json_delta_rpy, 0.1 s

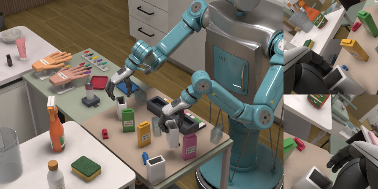R 607 -206 123, 0 0 -100, 90 -43 0, 49, tips 15 15 124, 21 79 126, 4 79 125. L 608 118 147, 2 3 -100, -88 48 0, 30, tips 15 -24 124, 20 -68 125, 4 -69 125. Base. Camera 1556 1146 1279, -51 -64 -57, -77 63 -3

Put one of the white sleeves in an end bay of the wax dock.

{"left": {"position": {"x": -17.8, "y": -13.6, "z": 0.9}, "rotation": {"roll": 0.5, "pitch": -0.3, "yaw": 4.0}, "grip": 0.16}}
